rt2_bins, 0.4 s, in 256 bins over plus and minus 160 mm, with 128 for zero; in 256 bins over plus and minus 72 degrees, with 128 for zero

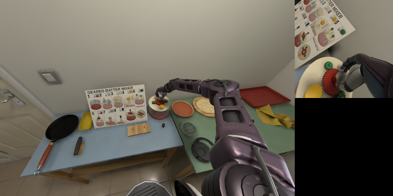R 607 -317 180, 0 0 -100, 95 32 0, 31, tips 12 17 104, 20 61 105, 6 60 105, -9 34 55, -18 33 50. Base. Head -21 44. Camera 128 -32 707, 67 -25 -70, -36 -93 0

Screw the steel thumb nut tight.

0 128 128 128 128 128 176 192 128 134 128 127 127 128 128 122 128 128 128 128 128 128 128 128 128 128 128 128
